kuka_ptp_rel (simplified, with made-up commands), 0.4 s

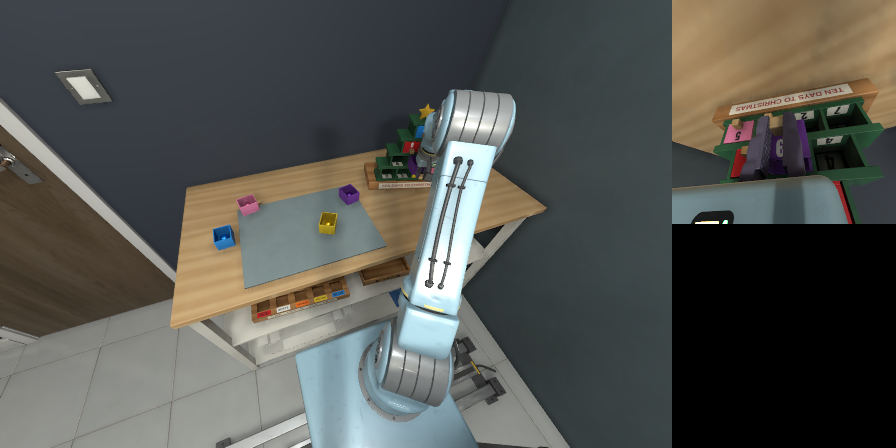R joints 34 37 -1 84 -9 55 -37, 566 -341 129, 20 -6 -98, 28 96 -1, 14. Torso joints 440. Base. Camera 14 160 626, 63 -21 -75, -32 -95 0

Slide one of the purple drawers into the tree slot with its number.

PTP_REL {A1 -0.11, A2 0.47, A3 -0.04, A4 -0.86, A5 -0.15, A6 0.46, A7 -0.01}
GRIP(0.0)
